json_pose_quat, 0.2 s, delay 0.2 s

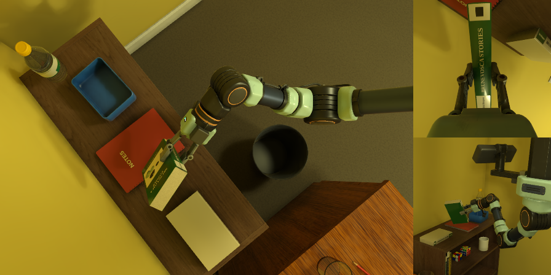R 603 -315 155, 88 16 -45, -37 83 -43, 33. Base. Camera 569 -234 1058, -7 -8 -99, -78 63 1
{"arm": {"position": [0.603, -0.315, 0.155], "rotation": [0.516, -0.283, 0.804, -0.083], "gripper": 0.033}, "base": [0.000, 0.000, 0.000]}

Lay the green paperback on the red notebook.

{"arm": {"position": [0.612, -0.334, 0.151], "rotation": [0.460, -0.372, 0.787, -0.174], "gripper": 0.000}}
